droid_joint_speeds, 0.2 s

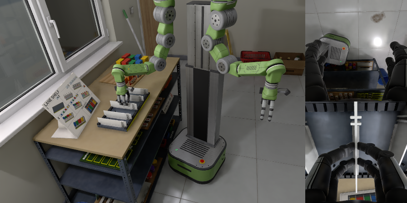R joints 19 3 15 88 132 133 94, 460 -322 76, 1 0 -100, 95 32 1, 0, tips 19 -7 146, 18 7 146, -18 7 146, -18 -8 146. L joints 68 -26 64 74 121 147 -113, 212 528 167, 0 0 -100, 97 26 0, 126, tips 18 74 147, 18 -74 147, -18 -74 147, -18 74 147. Torso joints 831. Base. Camera 1326 699 957, -62 -55 -56, -60 79 -10

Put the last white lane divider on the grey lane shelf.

[0.00, 0.01, -0.05, -0.02, 0.07, -0.10, 0.06, 1.00, 0.000, 0.000, 0.000, 0.000, 0.000, 0.000, 0.000, 0.000, 0.000, 0.000, 0.000, 0.000, 0.00, 0.00, 0.00, 0.00, 0.00, 0.00, 0.00, 0.00, 0.000, 0.000, 0.000, 0.000, 0.000, 0.000, 0.000, 0.000, 0.000, 0.000, 0.000, 0.000, 0.000, 0.000, 0.000, 0.00]
